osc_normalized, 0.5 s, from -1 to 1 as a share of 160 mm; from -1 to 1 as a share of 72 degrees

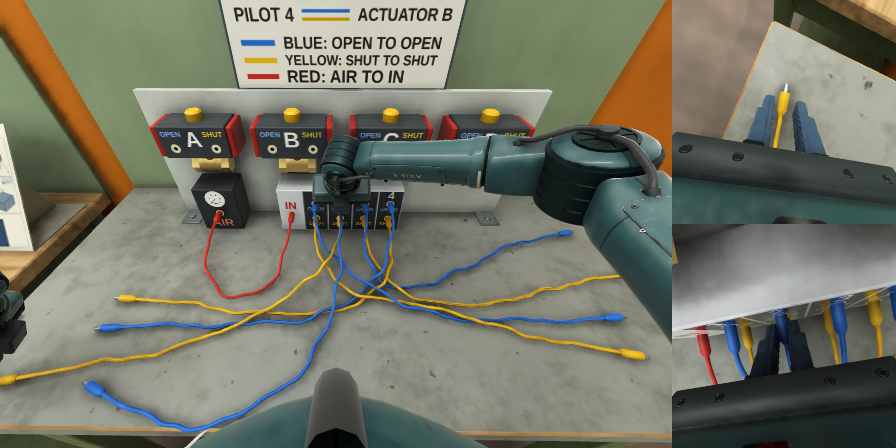R 612 -10 94, 50 0 -86, 0 -100 0, 12. L 272 525 61, -11 49 -86, 98 19 -2, 23. Base. Head 0 42. Camera 113 0 492, 74 0 -67, 0 -100 0

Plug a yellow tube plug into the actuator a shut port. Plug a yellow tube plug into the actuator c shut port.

[-0.073, -0.033, 0.098, 0.001, 0.000, -0.011, 0.57, 0.000, 0.000, 0.000, 0.000, 0.000, 0.000, 0.59, -0.002, 0.000, 0.000, 0.000, 0.000]
